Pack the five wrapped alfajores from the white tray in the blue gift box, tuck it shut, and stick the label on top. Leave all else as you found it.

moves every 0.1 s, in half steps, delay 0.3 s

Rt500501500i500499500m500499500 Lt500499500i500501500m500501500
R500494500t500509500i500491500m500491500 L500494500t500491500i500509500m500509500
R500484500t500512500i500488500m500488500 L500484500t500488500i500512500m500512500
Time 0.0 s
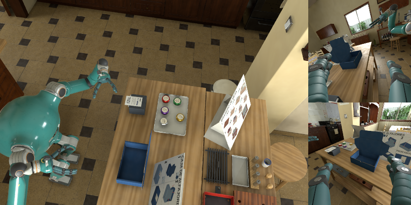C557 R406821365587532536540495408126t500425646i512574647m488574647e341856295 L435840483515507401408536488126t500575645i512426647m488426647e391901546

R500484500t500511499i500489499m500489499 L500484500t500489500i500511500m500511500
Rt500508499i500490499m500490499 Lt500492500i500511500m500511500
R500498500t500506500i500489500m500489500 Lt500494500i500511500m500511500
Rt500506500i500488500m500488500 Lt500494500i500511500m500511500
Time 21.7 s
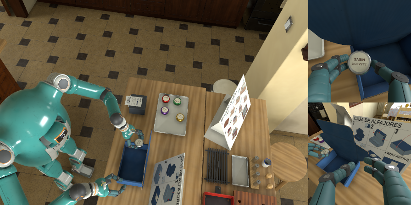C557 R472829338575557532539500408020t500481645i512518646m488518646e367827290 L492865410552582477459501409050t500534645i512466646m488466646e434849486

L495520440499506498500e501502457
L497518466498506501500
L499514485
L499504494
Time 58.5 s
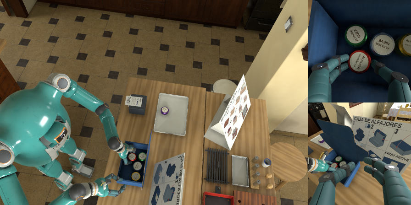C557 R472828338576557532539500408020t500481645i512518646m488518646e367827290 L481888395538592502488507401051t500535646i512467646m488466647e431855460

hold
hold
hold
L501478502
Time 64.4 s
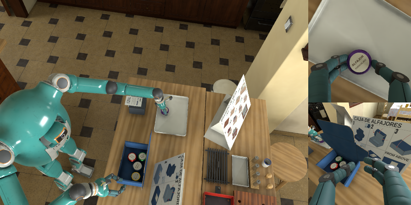C557 R472829338576557532539500408020t500481645i512518646m488518646e367828290 L535889482527596505532496405051t500534645i512466646m488466646e444834489

hold
L499498498
L490482489500506500500e495500516
L479464475497510499500
L460456451495514498500
L443458430493518499500
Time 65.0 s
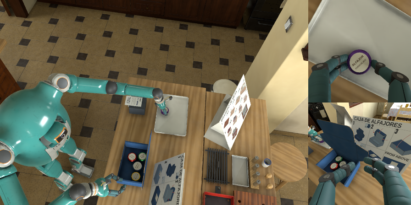C557 R472829338576557532539500408020t500481645i512518646m488518646e367828290 L534889482527596505532496406050t500534645i512466647m488467646e444835490

L434464417493520499500
L432470413491520500500
L434472412488520499500
L434472412487520497500
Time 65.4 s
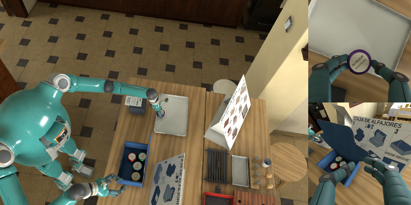C557 R472828338576557532539500408020t500481645i512518646m488518646e367828290 L527880472529596500523493403050t500534645i512466647m488467646e440838495

L438470410487522495500e482522495
L442468410488524495500
L446468409488526495500
L450470404491524495500
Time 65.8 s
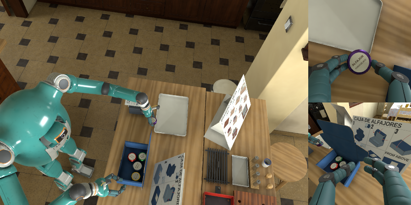C557 R472829338576557532539500408020t500481645i512518646m488518646e367828290 L513874453530595488508485401050t500534645i512466647m488467646e434845495

L453476401496520496500
L457482399501516497500
L457490396505512497500
L455496395509510500500e522496431
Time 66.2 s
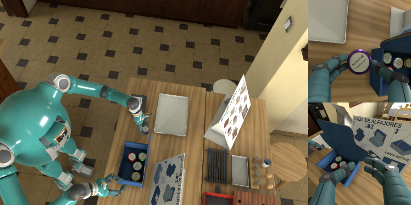C557 R472829338575557532539500408020t500481645i512518646m488518646e367828290 L500866430531592475488477403050t500534645i512466647m488467646e433849491

L455502395510508502500e521492425
L456504397512506501500
L456506397512506501500
L456508397513506503500
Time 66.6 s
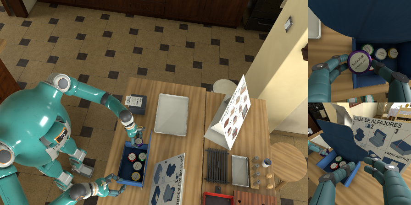C557 R472829338575557532539500408020t500481645i512518646m488518646e367828290 L490865408530593477479482404050t500534645i512466647m488467646e436849477

L459512404511504504500
L465516415511502504500
L473518442508502503500e497486448
L485514465504502500500e498492474
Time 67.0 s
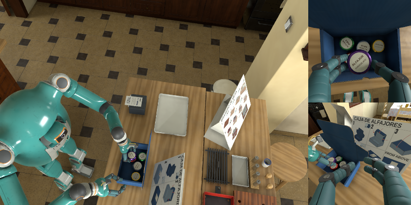C557 R472829338576557532539500408020t500481645i512518646m488518646e367828290 L480866386527595484475491404050t500534645i512466647m488467646e439847458

L492510484
L496508493
L499502498
hold
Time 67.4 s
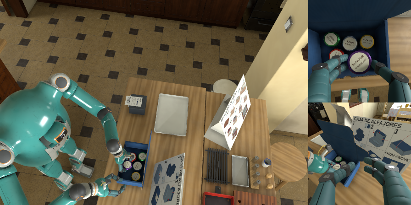C557 R472828338576557532539500408020t500481645i512518646m488518646e367827290 L475870375526596489474496404050t500534645i512466647m488467646e438845446

L500500500
hold
L500502500
L498518501
L495536503
L495548503
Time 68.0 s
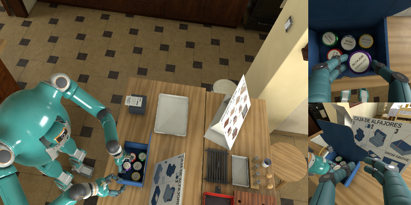C557 R472829338576557532539500408020t500481645i512518646m488518646e367828290 L475870374526596489474496404050t500534645i512466647m488467646e438845446

L497548499
L499548498
L500546500
L498540501
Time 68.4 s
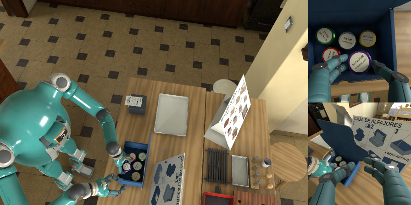C557 R472829338575557532539500408020t500481645i512518646m488518646e367828290 L474877375526596489474496404050t500534645i512466647m488467646e435848447

L500530500500500500500t500496500i500504499m500503500
L500516500t500499500i500501500m500501500
Lt500501500i500499500m500499500
Lt500502500i500498500m500498500
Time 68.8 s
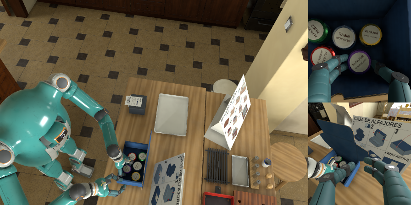C557 R472829338575557532539500408020t500481645i512518646m488518646e367828290 L474887375526596489474496404050t500534645i512466647m488467646e432851448

L500500500t500503500i500496500m500496500
Lt500503500m500496500
Li500497500
Lt500502500
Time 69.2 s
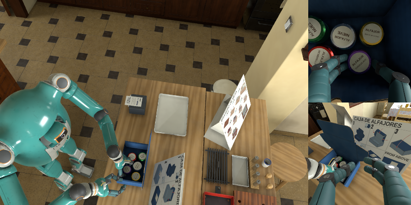C557 R472829338576557532539500408020t500481645i512518646m488518646e367827290 L474889375526596489474496404054t500536646i512465647m488465646e432852448

hold
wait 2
R512492519502502495500 L499482503498504496500t500491500i500508500m500508500e508496512
R525486541505506487500 L500464509496508488500t500488500i500512500m500512500e512496523
R538480564507510479500 L502450530493514481500t500488500i500512500m500512500
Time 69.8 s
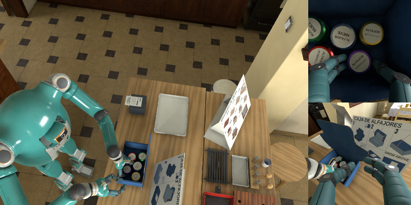C557 R472829338575557532539500408020t500481645i512518646m488518646e367828290 L474889375526596489474496404060t500539646i512462647m488462646e432852448

R547476577510512475500 L502444553489518478500t500488500i500512500m500512500
R551470584510512471500 L502448577485520478500t500498499i500501499m500501500
R551470584509510469500 L504458594483520479500t500495499i500504499m500503500
R553472581508508467500 L507472604481520480500t500496500i500504500m500503500e474508642
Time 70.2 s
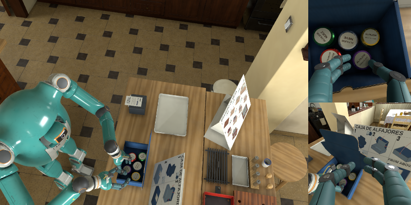C557 R478825348583547530534500406020t500481645i512518646m488518646e372831295 L474881379534592483466495406037t500528646i512473647m488473646e433852454

R557472579508508467500 L505480605482520482500e461498647
R561472577507510470500 L506488606482518487500t500497500i500504500m500504500e447492645
R560474575506512472500 L506490606482518487500t500499500i500501500m500501500e435482639
R556484568505510475500 L505498609482516487500t500495499i500503499m500503499e422474635
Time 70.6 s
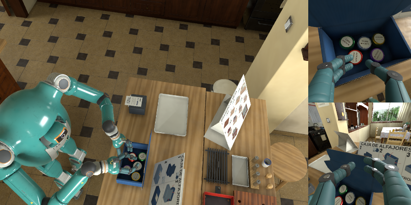C557 R489818365593525526527500404020t500481645i512518646m488518646e382840311 L476872398544583466452490413026t500521645i512478646m488478646e430855479

R549486558505508478500 L505500609483516488500t500493498i500505498m500503499e418460628
R536494540503506483500 L507504608483518488500i500505499
R523504524502506490500 L507504599483518488500t500503501i500500501m500499501
R512506510502504495500 L504498563484520486500
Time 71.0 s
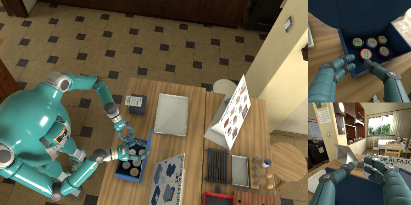C557 R502813380598505520520500402020t500481645i512518646m488518646e390846331 L477870421547572450440485422018t500518645i512481646m488483645e417851509

R506504504 L500490513487520487500
L497486457493512490500m500499501
L494484416502504495500
L491482395505500497500
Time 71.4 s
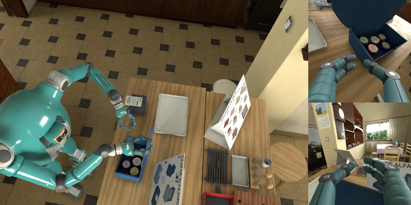C557 R507813385599498517517500401020t500481645i512518646m488518646e392847342 L478869438545561435428483433018t500518645i512483646m488483646e402840530

L491482395506498495500
L490484398506496490500
L488486408505494487500
L489496454499494480500
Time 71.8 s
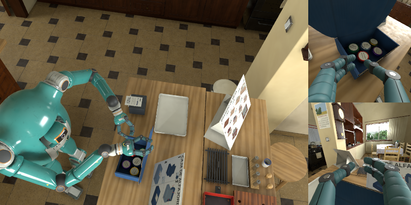C557 R507813385599498517517500401020t500481645i512518646m488518646e392847342 L477866423545560434425485436019t500519645i512482647m488482647e408846522

L492510502496494478500
L494520523496496482500e452510524
L496518520497498490500
L502514513
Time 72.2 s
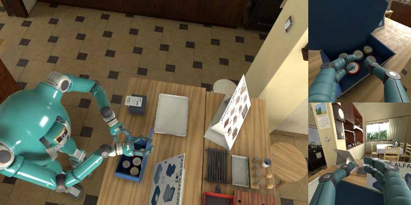C557 R507813385599498517517500401020t500481645i512518646m488518646e392847342 L474864406555555437426496433020t500519645i512482647m488482647e412857506

L501510506499500498500
hold
hold
hold
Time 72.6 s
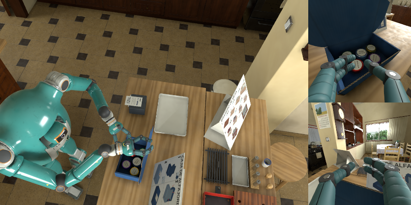C557 R507813385599498517517500401020t500481645i512518646m488518646e392847342 L474868409559551437427500432020t500519645i512482647m488482647e405858510

hold
R495508527499508498500 L508508534500506500500
R489514550499516498500e489520577 L514514564500510500500
R486514545 L511514555500508500500
R487510520 L505510520
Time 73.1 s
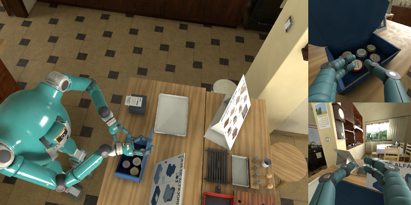C557 R507813385599498517517500401020t500481645i512518646m488518646e392847342 L474868410559550437427500432020t500519645i512482647m488482647e404858510

R481516503 L499510498
R472514503 L500506496
R466516508500502500500
R466522508
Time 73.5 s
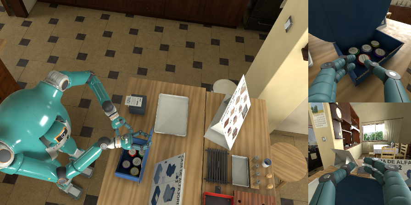C557 R505815392599498510510500400020t500481645i512518646m488518646e389851353 L476870419556550434424500435020t500519645i512482647m488482647e403850520

R468528507
R471536505m500501500
R477546503e469526500
R483556502
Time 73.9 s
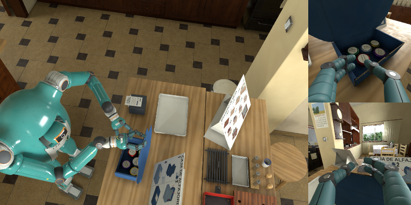C557 R497817394599496509509499400020t500481645i512518646m488518646e384855354 L475871419556550434424500435019t500519645i512482647m488482647e403851520

R490566498
R493558499m500500501
R492542502 Lm500499500
R494542501
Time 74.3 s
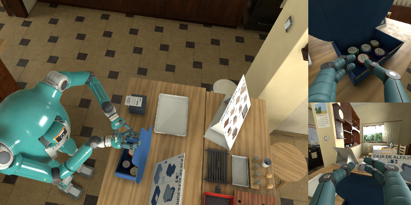C557 R491821395600497509509498400020t500481645i512518646m488518646e379860355 L475871419556550434424500436020t500519645i512482647m488482647e403851520

R498540501
R502536499 Lm500498501
R502524499
hold
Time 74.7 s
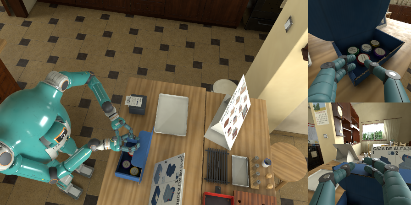C557 R489831396600497509509499400020t500481645i512518646m488518647e372864357 L475871419556550434424501435019t500519645i512482647m488483646e403851520

Lm500497501
Rm500500499
R502506499501498502500t500496500i500504500m500504499e503500487 L503498501t500504500i500496500m500493501
R487500502500498504500t500491500i500510500m500511499e500502482 L507478505504498498500t500510500i500490500m500486500
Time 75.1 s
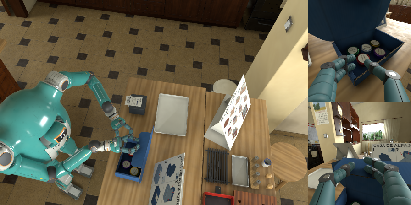C557 R489835396600497509509500400020t500481645i512518646m488518647e370866358 L475871419556550434424500435019t500519645i512482647m488483646e403851520

R470490503497498508500m500512500e495504480 L517454512512494496500m500485500
R443474502495498512500m500512500e489504474 L537430511517492494500m500492500
R422466496491498518500m500509500e492502466 L556418510521492492500t500502500m500499500
R419462480488496526500t500499500m500506500e502496454 L564410504521490494500m500503500
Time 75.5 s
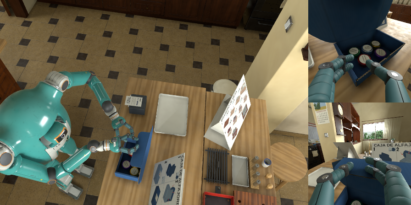C557 R488835396599498510510500400027t500477646i512521646m488520646e370866356 L476870419557550435424501435028t500523645i512479647m488477647e403850520

R428466458486492531500e515486445 L562410503520486495500
R450476435485492532500m500497501e527476433 L555414502515486495500
R474488417485492532500m500495501 L547426501513490496500
R501498403482492531500 L539448498508494498500
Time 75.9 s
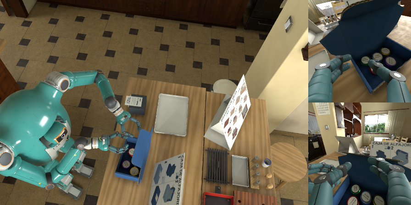C557 R471828393598514512513494401041t500472646i512527646m488533646e369866349 L488850421564556448430516431040t500529645i512473647m488471647e419843517

R514506402482492531500m500497500 L530472497504496500500
R508510418481496529500e528454435 L517490498
R503510438479498526500 L508494498502500499500
R528516453484498521500
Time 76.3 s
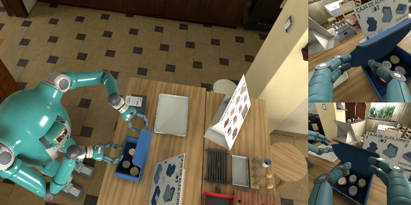C557 R467827376591538515522485403040t500472646i512527646m488529647e375860335 L498836422568559457435523427039t500529645i512472647m488472647e433834510

R560524459489498519500
R571524472495498512500
R562518485
R543514497498500501500
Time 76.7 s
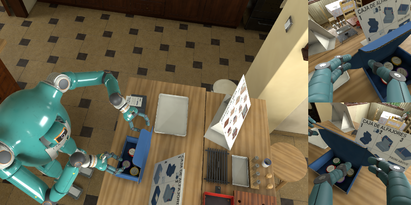C557 R471831363583555511527478406039t500472646i512528646m488528647e380851324 L499835421569559458435524428039t500529645i512472647m488472647e435833509

R526508498
R513504500
hold
hold
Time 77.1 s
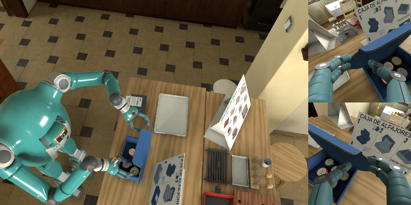C557 R483834360580559510529477407039t500472646i512528646m488528647e385846324 L500835421569559458435524428039t500529645i512472647m488472647e435833509

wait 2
R520506495500498504500 L520504495502504504500
R538512490500494509500 L538506490504508507500e520482490
R539512489499490507500 L539508489503512505500
R531512491497488504500 L530512494504512503500
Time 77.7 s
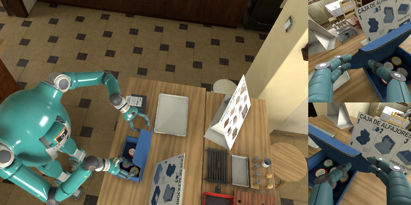C557 R484834360580559510529477407039t500472646i512528646m488528647e386846325 L500835421569559458435523428039t500529645i512472647m488472647e435833509

R525510492496486502500 L524512495504514500500
R523512493498488501500 L524512495504514500500
R518518496503496501500 L518518496499506503500
R511526499506504504500 L511526495496496506500
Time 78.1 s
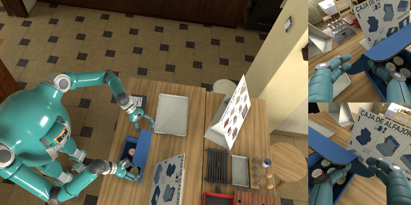C557 R491837358577563515536477410039t500472646i512528646m488528647e390842324 L507837420563563454429523433039t500529645i512472647m488472647e438830507

R508528503507508505500 L504528496495490507500
R505526502506510504500e499506507 L504526496495488507500
R502518504508516503500 L503518496494484505500
R499510503508520503500 L499508498494482505500
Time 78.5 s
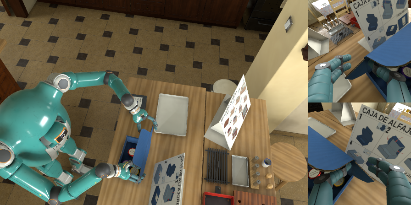C557 R495840357575563518540478411039t500472646i512528646m488528647e391841324 L510840419560564452426522437039t500529645i512472647m488472647e439831506

R498504505508520503500 L496502500494480505500
R496504504508522503500m500499500 L495504498495476507500
R495508507509528505500 L493506495495470507500
R495510512512534505500 L491508491491466509500
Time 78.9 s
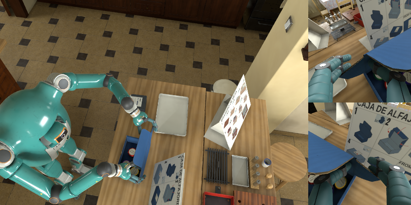C557 R496845358575565514530485406039t500472646i512528646m488528647e391843327 L511845418562565456433515428039t500529645i512472647m488472647e438835503

R495512513513536503500 L491510491490464507500m500502500
R495512516512536501500m500496499 L490510489489464505500e502520463
R495510516511534499500 L491510487488466504500m500504500
R497508517512532496500m500495499 L491508487487468502500
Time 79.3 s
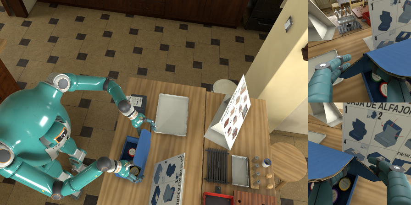C557 R494845359575566503511492401040t500472645i512528646m488530647e391844333 L509845417567566466448508415040t500528645i512472647m488470647e438838497

R498508514511528495500m500496500 L492508488488472499500m500505499
R498508510510522493500m500496500 L494508492488478499500
R497506508507520492500 L496506496487480497500
R497506508507520492500t500498500m500497500 L496506496489480496500
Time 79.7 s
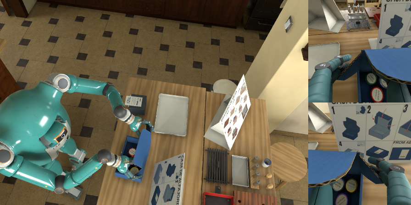C557 R493847361574566492490499401039t500472645i512528646m488529646e392847341 L508846416571566476467501406039t500528645i512472647m488471647e439842490

R497506508508520494500e496508515 L496506496489480496500t500502501
R497506508511518495500 L496506496490480498500
R497506508511518495500 L496506496489482501500m500503500
R497508508512520496500t500498501 L495506494489480501500
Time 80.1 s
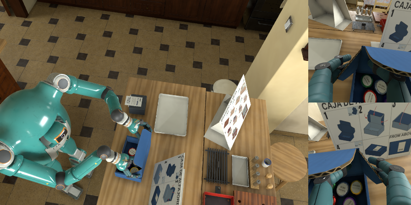C557 R493848362575564484474506404038t500472645i512528646m488528647e390849346 L506848415575564483483493402038t500528645i512472647m488473646e437847485

R496510511513524496500m500495499 L494508492485476501500
R497510513517528494500 L493510490482472500500e475534450
R498510514517528494500 L495512489480472501500e465540439
R497510513513522496500m500495499 L495512489486476503500m500504499e465536439
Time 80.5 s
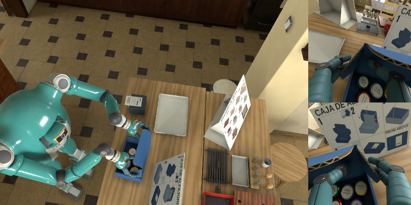C557 R492849363575562477460516410040t500472645i512528646m488529647e390850350 L505848414578562489498485401039t500528646i512472647m488472647e435850481

R498508510504508500500 L495508494496492502500t500502500e474524457
R499506507496494504500t500501500 L496506496506506504500m500504499e482516478
R498504505490486507500m500496499 L498504496513514503500t500502500m500504499
R499504503488484508500 L498504496514516502500
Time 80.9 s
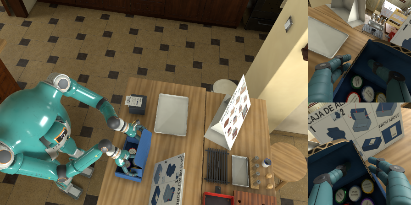C557 R491850365573562470445527421040t500471646i512528646m488528647e389851356 L504850413579561496517473405039t500528646i512472647m488472647e429857470

R499504503490484507500 L498504496513516503500t500499500
R497502504490484507500 L496502497512516501500
R497504504489484505500 L496504497513518500500
R499504503487482506500t500505499i500496500m500498499 L496504497513518500500t500496500i500504500m500502500
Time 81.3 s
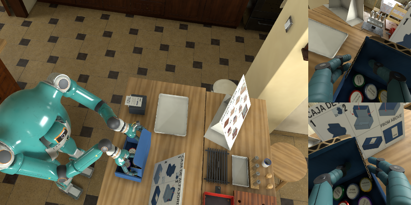C557 R490851366572563472450520416039t500471646i512528646m488527647e390851355 L503851413577563495510480403040t500530646i512472647m488473646e428858468

R497504504486480507500t500506500m500499500 L496504497516520501500t500495500i500505500m500501500
R497504504486478507500i500495500m500500501 L496504497516522501500t500495500i500505500m500500501
R497504504489482505500t500505500i500501500m500500501 L496504497513518500500t500495500i500505500m500501500
R499504503493488504500t500505500i500499500m500499500 L497504499509510500500t500495500i500501500
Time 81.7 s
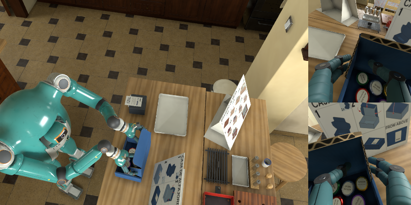C557 R490852367573564475460511409037t500472646i512527646m488527646e389851352 L502852412576564492498490401038t500528646i512473647m488473647e429857471

Rt500505500i500499500 Lt500495500m500501499
Rt500505500i500499500m500499499 L499502498500502500500t500495500i500501499
Rt500505500 Lt500495500
Rt500505500 Lt500495500m500501500
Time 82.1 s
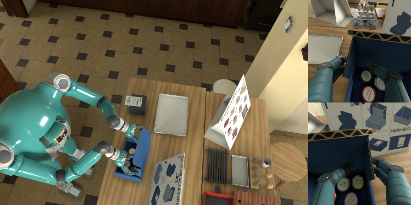C557 R489853367573565479471501404032t500479646i512527647m488528647e389851349 L501852412575565489486500401031t500522646i512475647m488471647e430856474

Rt500505500m500499500 Lt500495500i500501500
Rt500505500m500499500 Lt500495500m500501500
Rt500505500 Lt500495500m500501500
Rt500505500 Lt500495500
